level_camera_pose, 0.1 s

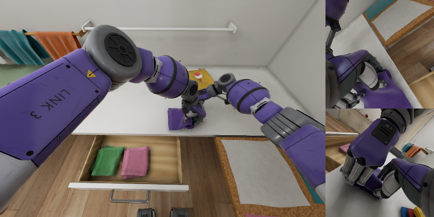R 149 516 406, -22 97 0, -97 -22 1, 37, tips 15 21 125, 21 73 125, 4 73 125, -12 69 122. L 144 515 324, -23 97 0, -97 -23 0, 37, tips 15 -20 124, 21 -73 125, 4 -71 125, -12 -69 122. Base. Head 0 52. Camera 1356, 0 78 62, 100 0 0
R537629352478597500403478501037t500500500i500500500m500500500r500500500 L536629331477597500403477500037t500500500i500500500m500500500r500500500 B500500500 E500500

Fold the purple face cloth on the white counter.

R537629352479598500402479501039t500499500m500501500r500505499 L536629331478598500402478500041t500502500i500498500m500497500r500495499
